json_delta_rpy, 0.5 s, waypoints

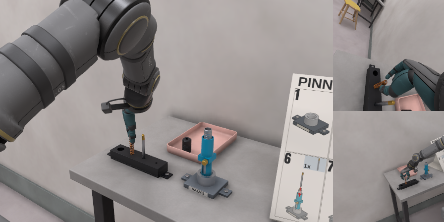R 569 196 875, 0 0 -100, 62 78 0, 11, tips 12 23 104, 12 56 105, 5 36 62. Base. Camera -23 -360 1284, 74 55 -39, 59 -80 -1

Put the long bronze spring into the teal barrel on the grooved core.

{"arm": {"position": {"x": 0.0, "y": -0.9, "z": -0.3}, "rotation": {"roll": 0.0, "pitch": -0.1, "yaw": 0.0}, "grip": 0.06, "thumb": {"thumb_x": 0.0, "thumb_y": 4.0, "thumb_z": 0.0}, "index": {"index_x": 0.0, "index_y": -4.0, "index_z": 0.0}, "middle": {"middle_x": 0.0, "middle_y": 0.0, "middle_z": 0.1}}, "base": {"forward": -0.1, "left": 0.0, "turn_left": 0.0}}
